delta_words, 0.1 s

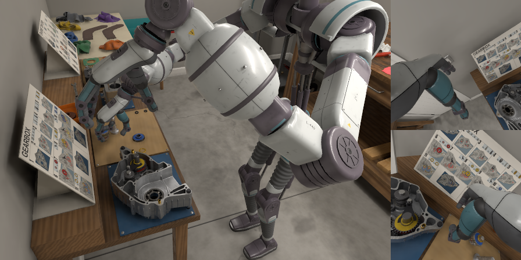R -309 749 916, -3 100 -3, -87 -4 -50, 39, tips 23 19 144, 21 102 152, 9 54 93. L -156 375 548, 0 100 1, 94 0 35, 119, tips 22 14 152, 30 -130 154, 6 -130 154. Base. Camera 895, 2 61 79, 100 -3 0

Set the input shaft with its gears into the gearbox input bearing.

R left 28 down 1 away 44 cw 3 close 9t502506490i503492486m500500500 L up 1 B500500500
